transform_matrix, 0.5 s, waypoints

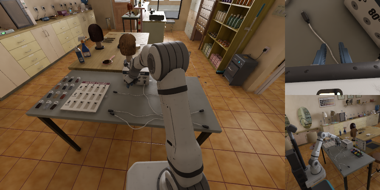R 663 225 82, 27 27 -93, 72 -69 1, 29. Base. Camera 6 147 609, 72 -2 -69, -3 -100 0
matrix: 0.637 0.724 0.266 0.663 0.673 -0.690 0.266 0.225 0.376 0.010 -0.927 0.082; gripper: 0.029
base: 0.000 0.000 0.000

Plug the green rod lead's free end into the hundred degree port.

matrix: 0.422 0.886 0.191 0.671 0.816 -0.463 0.345 0.350 0.395 0.010 -0.919 0.051
